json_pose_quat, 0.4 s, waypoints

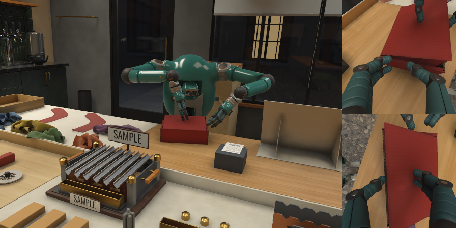R 543 -14 107, 19 34 -92, 98 3 22, 58, tips 0 -36 145, 12 38 147, -12 40 147. L 602 126 95, 32 -66 -69, -95 -25 -20, 31, tips 0 25 146, 12 -23 147, -12 -23 146. Base. Camera 2037 6 530, -96 -6 -26, -8 100 4
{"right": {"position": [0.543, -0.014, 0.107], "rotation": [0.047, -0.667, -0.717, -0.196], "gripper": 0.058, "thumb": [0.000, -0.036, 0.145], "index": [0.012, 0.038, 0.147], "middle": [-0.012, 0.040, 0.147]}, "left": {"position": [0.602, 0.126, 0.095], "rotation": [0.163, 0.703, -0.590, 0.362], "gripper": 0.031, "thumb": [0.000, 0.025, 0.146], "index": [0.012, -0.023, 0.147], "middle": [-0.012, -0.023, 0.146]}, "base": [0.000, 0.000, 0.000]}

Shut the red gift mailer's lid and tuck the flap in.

{"right": {"position": [0.518, -0.014, 0.103], "rotation": [0.152, -0.689, -0.703, -0.089], "gripper": 0.056, "thumb": [0.000, -0.039, 0.146], "middle": [-0.012, 0.031, 0.147]}, "left": {"position": [0.596, 0.141, 0.117], "rotation": [0.152, 0.711, -0.581, 0.365], "thumb": [0.000, 0.024, 0.146], "index": [0.012, -0.024, 0.146]}}
